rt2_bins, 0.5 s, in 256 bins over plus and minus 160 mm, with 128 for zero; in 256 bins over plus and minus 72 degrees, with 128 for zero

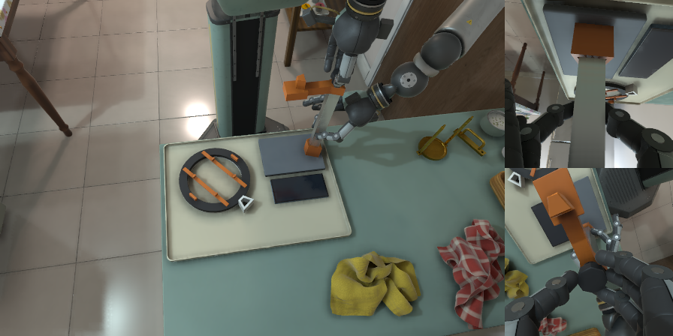R 407 56 323, -3 2 -100, -90 43 3, 28, tips 0 -20 144, 23 16 145, 0 25 147, -23 15 145. L 403 61 122, -10 -73 -68, 99 -13 -1, 16, tips 0 18 144, 23 -87 142, 0 -16 146, -23 -78 145. Base. Camera 827 -274 806, -46 17 -87, 28 96 4

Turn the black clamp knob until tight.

0 127 128 128 126 128 25 229 128 126 129 128 128 128 128 131 129 128 130 128 128 128 128 128 128 128 254 128 128 128 128 128 128 128 128 128 128 128 128 128 128 128
